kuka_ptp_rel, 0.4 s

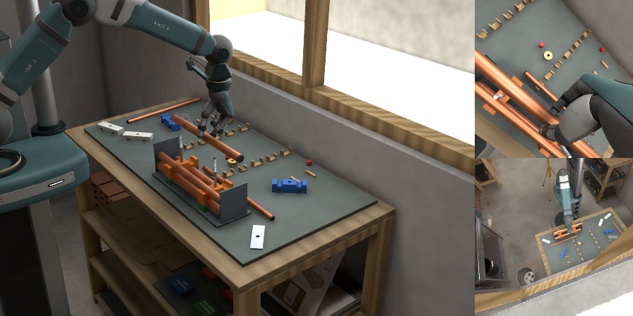R joints -76 37 83 60 -15, 184 508 185, 0 -60 -80, 0 80 -60, 7, tips 15 30 124, 15 60 126, 7 44 63. Torso joints 611. Base. Camera 1343 -228 853, -71 52 -47, 59 81 -1

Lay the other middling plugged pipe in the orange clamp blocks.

PTP_REL {A1 0.10, A2 1.90, A3 0.22, A4 -1.49, A5 -0.08}
GRIP(0.0)
